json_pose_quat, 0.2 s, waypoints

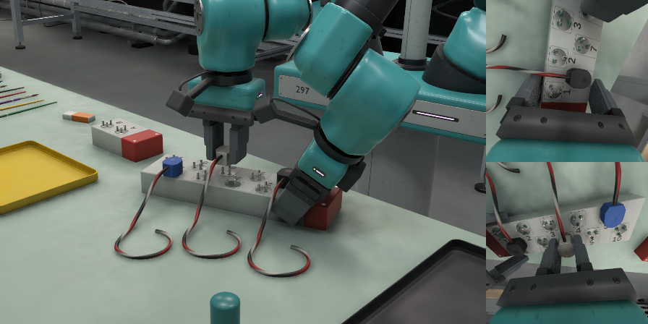R 618 -17 70, 1 0 -100, 20 -98 0, 24. L 606 95 33, -7 -56 -83, -96 -19 21, 79. Camera 1297 489 403, -76 -53 -38, -58 82 1
{"right": {"position": [0.618, -0.017, 0.070], "rotation": [0.001, 0.995, 0.102, 0.003], "gripper": 0.024}, "left": {"position": [0.606, 0.095, 0.033], "rotation": [0.253, 0.757, -0.583, 0.149], "gripper": 0.079}}

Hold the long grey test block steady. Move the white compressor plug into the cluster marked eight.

{"right": {"position": [0.619, -0.016, 0.067], "gripper": 0.013}, "left": {"position": [0.606, 0.095, 0.026], "rotation": [0.254, 0.758, -0.582, 0.147], "gripper": 0.062}}
